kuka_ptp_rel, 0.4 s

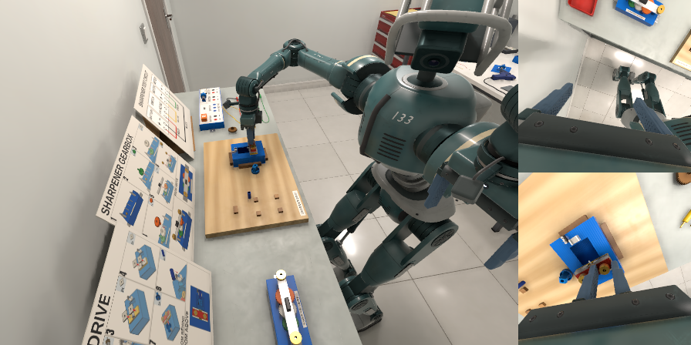R joints 104 74 -106 115 -87 86 66, 394 -342 95, 0 0 -100, -42 -91 0, 25. L joints 32 126 4 124 139 -101 29, 231 347 335, 0 0 -100, 0 -100 0, 110. Torso joints 377. Base. Camera 595 513 706, -19 -72 -67, -95 29 -5

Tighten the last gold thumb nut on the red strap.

R: PTP_REL {A1 -1.85, A2 0.12, A3 1.68, A4 0.02, A5 -0.63, A6 0.09, A7 -47.99}
L: PTP_REL {A1 0.16, A2 -0.21, A3 -0.34, A4 0.41, A5 -0.26, A6 0.27, A7 0.16}
SET_torso({t1 2.5})
